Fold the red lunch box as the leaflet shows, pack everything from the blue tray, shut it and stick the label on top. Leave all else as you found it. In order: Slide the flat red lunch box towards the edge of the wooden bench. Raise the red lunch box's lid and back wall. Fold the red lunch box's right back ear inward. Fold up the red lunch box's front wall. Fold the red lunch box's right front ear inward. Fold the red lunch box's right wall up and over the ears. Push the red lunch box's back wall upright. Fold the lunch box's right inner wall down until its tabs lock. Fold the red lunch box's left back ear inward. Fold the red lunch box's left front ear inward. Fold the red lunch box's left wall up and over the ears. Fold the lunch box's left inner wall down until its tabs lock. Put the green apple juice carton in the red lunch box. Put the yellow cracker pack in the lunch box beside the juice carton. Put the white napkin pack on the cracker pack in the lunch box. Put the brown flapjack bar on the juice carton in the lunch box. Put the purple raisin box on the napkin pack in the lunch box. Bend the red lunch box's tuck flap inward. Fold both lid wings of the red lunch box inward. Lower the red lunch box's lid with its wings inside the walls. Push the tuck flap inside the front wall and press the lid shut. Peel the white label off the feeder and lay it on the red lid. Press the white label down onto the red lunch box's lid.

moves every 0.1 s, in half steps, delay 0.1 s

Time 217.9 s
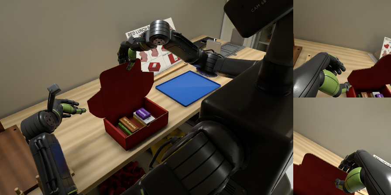C535 R477600447473596510437474573026t515527625i521567626m504568626r488568622l473570609e564602451 L435619408556554562575499434030t515475625i521431626m504431626r488430621l473428609e462633306

hold
hold
hold
hold
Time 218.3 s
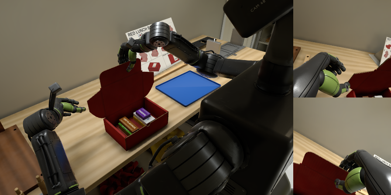C535 R477600446473596510437474573026t515527625i521567626m504568626r488568622l473570609e564603451 L434620410556555563575499434030t515475625i521431626m504431626r488430621l473428609e462634308

L501498501
L501498501
hold
hold
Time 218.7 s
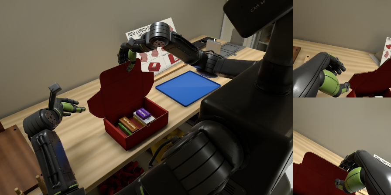C535 R477600447473596510437474573026t515527625i521567626m504568626r488568622l473570609e564603451 L434620410556555563575499434030t515475625i521431626m504431626r488430621l473428609e462634308

Rt500506500i500494500m500494500r500495500l500495500
hold
Rt500506500i500493500m500494500r500495500l500495500
Rt500505500i500493500m500494500r500495500l500495500
Rt500505500i500493500m500494500r500495500
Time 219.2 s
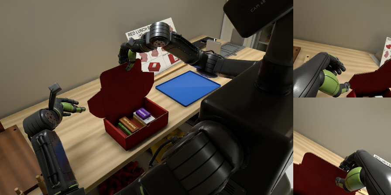C535 R477600446473596510437474573015t515532625i521562626m504562626r488563622l473566609e564603451 L434620410556555563575499434030t515475625i521431626m504431626r488430621l473428609e462634308

Rt500505500i500493500m500494500r500495500l500496500
Rt500505499i500493499m500494499r500495500l500496500
Rt499505500m500494500r500495500l500496500
Rt500502500i500497499m500498500r500494500l500495500
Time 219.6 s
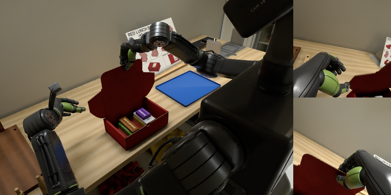C535 R477600446473596510437474573002t516538625i521554626m504555626r488557622l473560609e564603451 L434620410556555563575499434030t515475625i521431626m504431626r488430621l473428609e462634308

Rt501508497i499494498m500499499r500492500l500490500
Rt502516493i499490496m500497497
Rt502522490i499488495m501495497r500496498
Rr501496498l501498499
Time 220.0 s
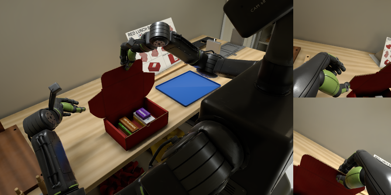C535 R477600446473596510437474573000t515537625i521551625m504552625r487551623l472553610e564603451 L434620410556555563575499434030t515475625i521431626m504431626r488430621l473428609e462634308

Rt502523491r501496498l502498499
Rt502522491r501496498
R505498497502502504500
R508498494506502508500i499490496l501498499
R514502488516502515500
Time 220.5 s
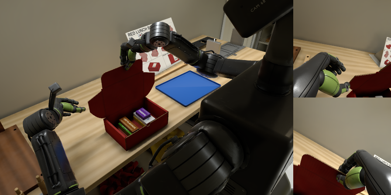C535 R477600446472595511437473573000t515538624i521551625m505552624r488551622l472553610e565604451 L434620410556555563575499434030t515475625i521431626m504431626r488430621l473428609e462634308

R519504482524502521500
R522508479527500524500
R520514480528500525500
R519520482530502524500 L501498501
